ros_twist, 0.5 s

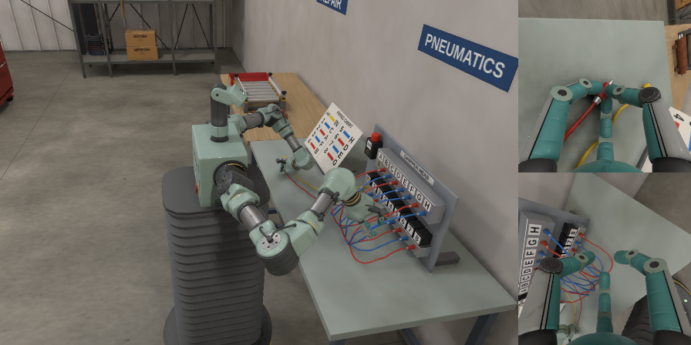R 451 -432 327, 61 0 -79, -79 0 -61, 32, tips 0 -24 146, 21 12 147, -20 12 147. L 426 443 17, -22 74 -64, -18 61 77, 9, tips 0 10 142, 13 -4 144, -14 -5 144. Base. Camera -150 -1290 1112, 21 83 -52, 97 -23 4

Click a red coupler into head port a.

right_twist: {linear: {x: 0.000, y: 0.000, z: 0.000}, angular: {x: 0.00, y: 0.00, z: 0.00}}
right_gripper: {position: 0.031}
right_thumb: {thumb_x: 0.000, thumb_y: 0.000, thumb_z: 0.000}
right_index: {index_x: 0.000, index_y: 0.000, index_z: 0.000}
right_middle: {middle_x: 0.000, middle_y: 0.000, middle_z: 0.000}
left_twist: {linear: {x: 0.000, y: 0.001, z: 0.069}, angular: {x: 0.00, y: 0.00, z: 0.00}}
left_gripper: {position: 0.000}
left_thumb: {thumb_x: 0.000, thumb_y: 0.000, thumb_z: 0.000}
left_index: {index_x: 0.000, index_y: 0.000, index_z: 0.000}
left_middle: {middle_x: 0.000, middle_y: 0.000, middle_z: 0.000}
cmd_vel: {linear: {x: 0.000, y: 0.000}, angular: {z: 0.000}}
